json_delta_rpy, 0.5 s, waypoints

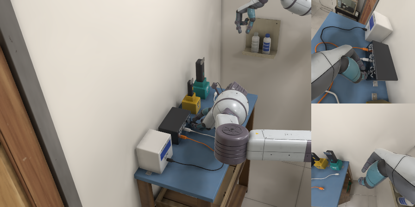R 620 -558 295, 1 42 -91, 92 -37 -16, 10, tips 22 37 153, 23 79 155, 9 55 92. L 787 -63 43, 75 -29 -59, -2 -91 42, 0, tips 23 -44 153, 24 -72 155, 9 -56 79. Base. Camera 461 1275 1233, 29 -74 -61, -95 -29 -10

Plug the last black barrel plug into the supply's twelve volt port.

{"right": {"position": {"x": 0.5, "y": -0.1, "z": -0.4}, "thumb": {"thumb_x": -0.2, "thumb_y": -0.2, "thumb_z": 0.0}, "index": {"index_x": 0.0, "index_y": -0.1, "index_z": 0.0}, "middle": {"middle_x": 0.0, "middle_y": -0.2, "middle_z": -0.6}}, "left": {"position": {"x": 8.2, "y": -2.4, "z": -1.7}, "rotation": {"roll": -0.1, "pitch": 0.0, "yaw": 0.0}, "thumb": {"thumb_x": 1.9, "thumb_y": -17.7, "thumb_z": -6.3}, "index": {"index_x": 3.4, "index_y": 19.1, "index_z": -7.2}, "middle": {"middle_x": 0.0, "middle_y": 0.4, "middle_z": -0.5}}, "base": {"forward": 0.1, "left": 0.0, "turn_left": 0.0}}
